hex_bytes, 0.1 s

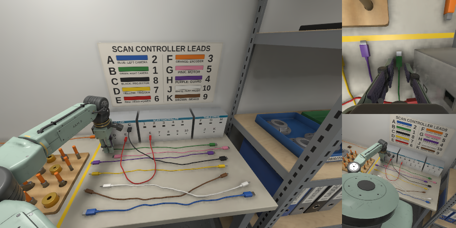R -307 477 504, -4 100 8, -6 -9 99, 27. Base. Camera 491, 0 49 87, 100 0 0

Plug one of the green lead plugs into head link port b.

800800800800800800C65800800800
